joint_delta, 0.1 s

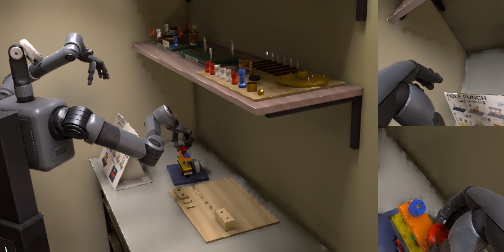R joints 35 44 -37 90 24 -76 61, 672 -283 968, -2 0 -100, 92 -38 -2, 30, tips 15 22 123, 25 69 124, 6 69 124, -14 43 56. L joints 82 58 -44 117 71 -102 69, 555 88 1313, 0 0 -100, -100 0 0, 96, tips 17 13 122, 29 -106 123, 6 -107 125, -18 -107 121. Torso joints 738. Base. Camera -1045 -1360 1779, 81 49 -33, 49 -87 -7

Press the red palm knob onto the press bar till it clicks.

R500504506512505488497485t504528492i499486496m500486495r500500500 L500502502503502499501500 B500500500
